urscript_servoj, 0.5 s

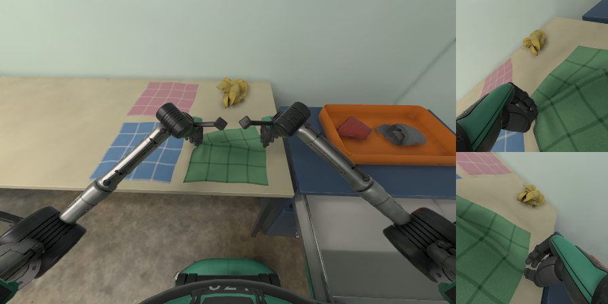R joints 36 32 -40 110 18 -83 45, 527 -129 834, 0 0 -100, 100 -1 0, 7, tips 15 35 125, 21 56 126, 4 57 126, -13 54 122, -28 62 110. L joints 37 29 -41 110 15 -84 45, 524 103 835, 0 0 -100, -100 1 0, 0, tips 20 -49 120, 20 -60 126, 4 -50 121, -12 -53 122, -27 -55 109. Torso joints 240. Base. Head 0 45. Camera 136 0 1284, 61 0 -79, 0 -100 0
servoj([0.6354, 0.5655, -0.7002, 1.9243, 0.3180, -1.4430, 0.7821]) # right
rq_move(237) # right
set_thumb([0.015, 0.035, 0.125]) # right
set_index([0.021, 0.056, 0.126]) # right
set_middle([0.004, 0.057, 0.126]) # right
set_ring([-0.013, 0.054, 0.122]) # right
set_little([-0.028, 0.062, 0.110]) # right
servoj([0.6391, 0.4983, -0.7215, 1.9164, 0.2694, -1.4691, 0.7852]) # left
rq_move(255) # left
set_thumb([0.020, -0.049, 0.120]) # left
set_index([0.020, -0.060, 0.126]) # left
set_middle([0.004, -0.050, 0.121]) # left
set_ring([-0.012, -0.053, 0.122]) # left
set_little([-0.027, -0.055, 0.109]) # left
set_torso([0.240])
set_base([0.000, 0.000, 0.0000])
set_head([0.0013, 0.7862])

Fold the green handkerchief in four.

servoj([0.6355, 0.5650, -0.7006, 1.9233, 0.3183, -1.4425, 0.7819]) # right
rq_move(254) # right
set_thumb([0.017, 0.061, 0.116]) # right
set_index([0.020, 0.040, 0.121]) # right
set_middle([0.004, 0.046, 0.123]) # right
set_ring([-0.013, 0.052, 0.122]) # right
set_little([-0.028, 0.053, 0.110]) # right
servoj([0.6388, 0.4981, -0.7220, 1.9155, 0.2690, -1.4685, 0.7853]) # left
set_thumb([0.021, -0.078, 0.101]) # left
set_index([0.019, -0.032, 0.114]) # left
set_middle([0.005, -0.044, 0.120]) # left
set_ring([-0.012, -0.051, 0.122]) # left
set_little([-0.028, -0.054, 0.109]) # left
